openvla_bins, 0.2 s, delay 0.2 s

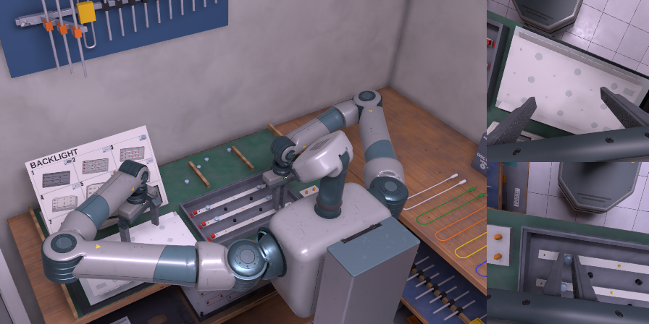R 128 156 1927, -2 77 64, -85 32 -42, 16. L -321 233 1686, -2 77 64, -48 55 -68, 128. Base. Camera 1393, 2 -77 -64

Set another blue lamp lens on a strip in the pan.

128 129 129 128 128 129 0 128 128 128 128 128 128 255 128 128 128
